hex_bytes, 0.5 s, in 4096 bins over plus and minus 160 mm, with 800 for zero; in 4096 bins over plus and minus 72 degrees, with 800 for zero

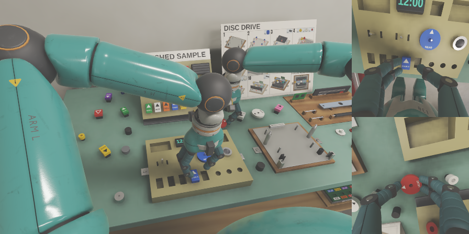R 170 498 536, 0 100 0, -100 0 -4, 36, tips 0 -27 145, 12 25 146, -12 27 146. L 66 447 307, -1 100 1, 97 1 24, 30, tips 0 22 145, 12 -26 149, -12 -24 150. Base. Camera 1319, 1 67 74, 100 -1 0

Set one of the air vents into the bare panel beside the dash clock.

9989DD5197FC7FE654D5C800800800800800800800800800A7B25078D8017FA38C9508008A58048007967E58007767DE800800800
